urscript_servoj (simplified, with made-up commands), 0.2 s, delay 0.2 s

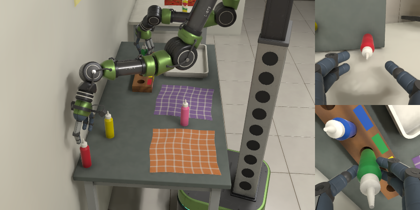R joints -18 3 92 -23 -61 -143, 532 -113 128, 0 0 -100, -97 24 0, 27, tips 0 -22 145, 12 23 147, -12 22 146. L joints 43 19 76 -30 -67 -119, 472 636 163, 12 1 -99, -10 99 0, 60, tips 0 39 145, 12 -38 147, -12 -38 147. Torso joints 752. Base. Camera -145 1530 1022, 28 -77 -57, -94 -34 0
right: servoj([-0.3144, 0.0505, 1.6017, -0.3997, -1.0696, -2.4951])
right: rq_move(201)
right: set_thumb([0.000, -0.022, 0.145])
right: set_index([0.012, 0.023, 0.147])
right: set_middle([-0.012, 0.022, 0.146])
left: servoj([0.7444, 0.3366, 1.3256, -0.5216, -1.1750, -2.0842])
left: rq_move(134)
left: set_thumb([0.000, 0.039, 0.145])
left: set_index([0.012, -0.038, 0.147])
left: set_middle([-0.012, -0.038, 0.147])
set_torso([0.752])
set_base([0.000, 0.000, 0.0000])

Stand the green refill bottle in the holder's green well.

right: servoj([-0.3062, 0.0615, 1.5549, -0.3957, -1.0349, -2.4880])
right: rq_move(231)
right: set_thumb([0.000, -0.008, 0.141])
right: set_index([0.012, 0.011, 0.143])
right: set_middle([-0.012, 0.011, 0.143])
